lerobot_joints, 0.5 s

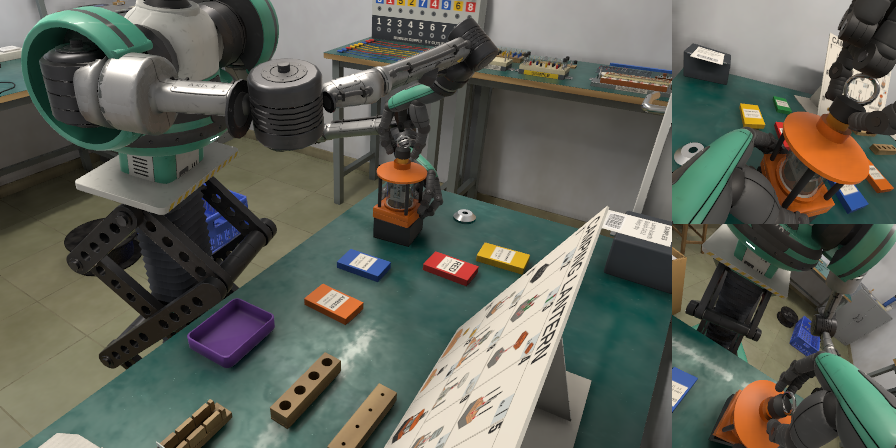R joints 95 0 -80 56 119 -104 -97, 444 87 184, 0 0 -100, -94 34 0, 33, tips 15 23 124, 24 71 125, 6 71 125, -10 41 60, -22 40 55. L joints 7 26 -3 110 80 -66 11, 446 103 60, -23 -81 -53, -96 28 0, 70, tips 15 -5 125, 23 -90 127, 6 -90 125, -10 -43 56, -22 -42 51. Torso joints 236. Base. Camera 615 -797 561, -28 81 -52, 95 32 -1
{"right_j1.pos": 95.0, "right_j2.pos": -0.5, "right_j3.pos": -80.1, "right_j4.pos": 56.5, "right_j5.pos": 119.0, "right_j6.pos": -103.6, "right_j7.pos": -97.5, "right_grip.pos": 34, "right_thumb_x.pos": 14.9, "right_thumb_y.pos": 23.2, "right_thumb_z.pos": 123.9, "right_index_x.pos": 23.8, "right_index_y.pos": 70.8, "right_index_z.pos": 125.2, "right_middle_x.pos": 6.1, "right_middle_y.pos": 70.7, "right_middle_z.pos": 124.8, "right_ring_x.pos": -10.0, "right_ring_y.pos": 41.3, "right_ring_z.pos": 60.3, "right_little_x.pos": -21.5, "right_little_y.pos": 40.0, "right_little_z.pos": 54.7, "left_j1.pos": 6.7, "left_j2.pos": 26.0, "left_j3.pos": -2.8, "left_j4.pos": 109.6, "left_j5.pos": 79.7, "left_j6.pos": -65.6, "left_j7.pos": 11.4, "left_grip.pos": 73, "left_thumb_x.pos": 15.5, "left_thumb_y.pos": -4.9, "left_thumb_z.pos": 125.3, "left_index_x.pos": 23.1, "left_index_y.pos": -90.3, "left_index_z.pos": 126.6, "left_middle_x.pos": 5.9, "left_middle_y.pos": -90.5, "left_middle_z.pos": 125.0, "left_ring_x.pos": -9.9, "left_ring_y.pos": -43.2, "left_ring_z.pos": 55.7, "left_little_x.pos": -21.9, "left_little_y.pos": -42.1, "left_little_z.pos": 50.9, "t1.pos": 235.9, "forward.pos": 0.0, "left.pos": 0.0, "turn_left.pos": 0.0}

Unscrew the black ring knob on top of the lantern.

{"right_j1.pos": 94.0, "right_j2.pos": 18.3, "right_j3.pos": -81.4, "right_j4.pos": 84.0, "right_j5.pos": 114.1, "right_j6.pos": -72.8, "right_j7.pos": -51.2, "right_grip.pos": 34, "right_thumb_x.pos": 14.9, "right_thumb_y.pos": 23.2, "right_thumb_z.pos": 124.4, "right_index_x.pos": 23.8, "right_index_y.pos": 70.7, "right_index_z.pos": 125.1, "right_middle_x.pos": 6.0, "right_middle_y.pos": 71.3, "right_middle_z.pos": 124.6, "right_ring_x.pos": -10.0, "right_ring_y.pos": 40.8, "right_ring_z.pos": 64.6, "right_little_x.pos": -21.4, "right_little_y.pos": 39.4, "right_little_z.pos": 58.5, "left_j1.pos": 6.6, "left_j2.pos": 26.0, "left_j3.pos": -2.7, "left_j4.pos": 109.5, "left_j5.pos": 79.8, "left_j6.pos": -65.6, "left_j7.pos": 11.3, "left_grip.pos": 58, "left_thumb_x.pos": 17.1, "left_thumb_y.pos": -29.9, "left_thumb_z.pos": 123.4, "left_index_x.pos": 22.5, "left_index_y.pos": -78.0, "left_index_z.pos": 126.8, "left_middle_x.pos": 5.8, "left_middle_y.pos": -78.6, "left_middle_z.pos": 124.1, "left_ring_x.pos": -10.1, "left_ring_y.pos": -42.6, "left_ring_z.pos": 56.0, "left_little_x.pos": -21.3, "left_little_y.pos": -41.3, "left_little_z.pos": 51.6, "t1.pos": 236.6, "forward.pos": 0.1, "left.pos": 0.1, "turn_left.pos": 0.0}
